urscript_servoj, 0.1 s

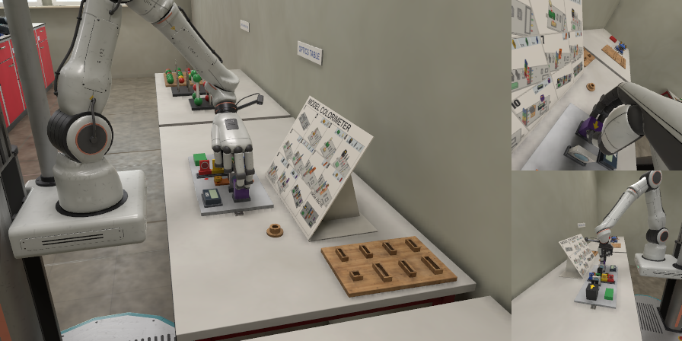R joints -31 15 123 -58 80 119, 456 87 74, 1 -2 -100, 1 -100 2, 24, tips 22 46 175, 34 90 177, 9 91 177, -15 60 80, -31 60 72. Torso joints 471. Base. Camera 245 -1022 592, 21 89 -40, 97 -23 -1
servoj([-0.5424, 0.2662, 2.1453, -1.0110, 1.3950, 2.0816])
rq_move(211)
set_thumb([0.022, 0.046, 0.175])
set_index([0.034, 0.090, 0.177])
set_middle([0.009, 0.091, 0.177])
set_ring([-0.015, 0.060, 0.080])
set_little([-0.031, 0.060, 0.072])
set_torso([0.471])
set_base([0.000, 0.000, 0.0000])

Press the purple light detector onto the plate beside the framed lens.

servoj([-0.5418, 0.2758, 2.1468, -1.0102, 1.3828, 2.0920])
rq_move(238)
set_thumb([0.025, 0.077, 0.164])
set_index([0.031, 0.074, 0.172])
set_middle([0.008, 0.075, 0.171])
set_little([-0.031, 0.059, 0.073])
set_base([0.000, 0.000, -0.0001])
